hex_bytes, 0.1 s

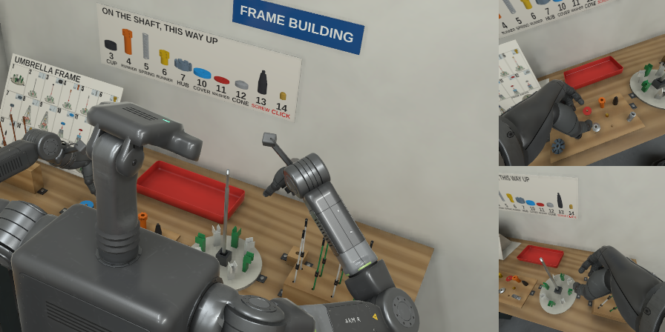R 107 902 1146, -48 83 29, 52 0 86, 11, tips 15 29 125, 16 66 126, 7 44 73, -10 40 66, -21 39 60. L -311 1076 1328, 36 92 -16, -42 0 -91, 22, tips 15 -21 125, 15 -73 126, 6 -43 74, -10 -40 66, -22 -39 60. Base. Camera 1247, 4 59 80, 100 -6 0

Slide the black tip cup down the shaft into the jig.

7CA7CE7477F77CB7FEE1A8008008008008008008008008008008008008008008007268048B17EE7F480AC38800800800800800800800800800800800800800800800800800800
